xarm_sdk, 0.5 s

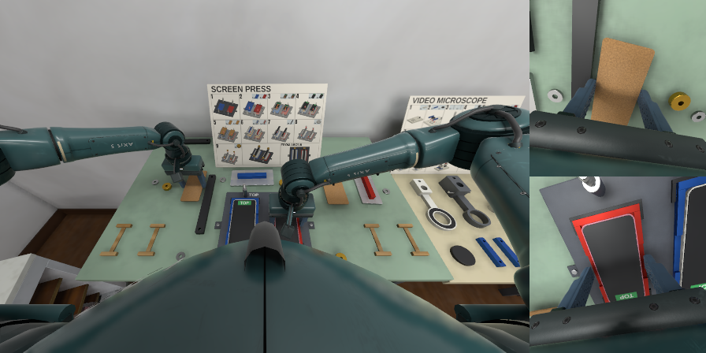R 339 -66 43, 2 0 -100, 0 100 0, 75. L 492 256 27, -1 0 -100, 0 100 0, 63. Base. Head 0 50. Camera 107 0 529, 64 0 -77, 0 -100 0
right.set_servo_cartesian([339.2, -65.9, 42.8, 179.9, 0.9, -179.9])
right.set_gripper_position(580)
left.set_servo_cartesian([491.6, 255.8, 27.5, 180.0, -0.3, 179.9])
left.set_gripper_position(488)
base.move(0.0, 0.0, 0.0)
head.move(0.0, 50.0)

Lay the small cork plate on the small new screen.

right.set_servo_cartesian([389.3, -132.6, 68.4, 179.9, 0.9, -179.9])
right.set_gripper_position(611)
left.set_servo_cartesian([463.5, 192.6, 87.1, 180.0, 0.0, 180.0])
left.set_gripper_position(458)
base.move(0.1, 0.0, 0.0)
head.move(-0.1, 50.0)
